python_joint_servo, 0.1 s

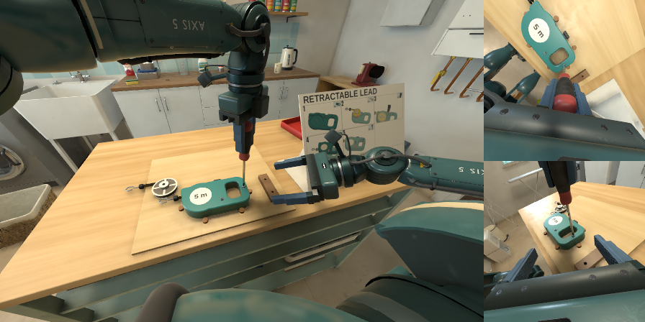R joints 72 108 -86 141 -35 24 -69, 338 -225 107, 51 77 -39, 83 -56 -1, 110. L joints 126 -18 -106 57 -47 88 103, 406 -162 192, 0 0 -100, 56 -83 0, 29. Torso joints 306. Base. Camera 109 -32 396, 73 -30 -62, -38 -93 0
right.servo_j([1.251, 1.883, -1.500, 2.455, -0.608, 0.413, -1.197])
right.gripper.move(0.110)
left.servo_j([2.196, -0.317, -1.850, 0.994, -0.818, 1.540, 1.804])
left.gripper.move(0.029)
torso.move(0.306)
base.move(0.000, 0.000, 0.000)

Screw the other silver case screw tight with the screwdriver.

right.servo_j([1.250, 1.882, -1.498, 2.454, -0.609, 0.414, -1.195])
left.servo_j([2.144, -0.301, -1.781, 1.005, -0.905, 1.571, 1.331])
left.gripper.move(0.000)
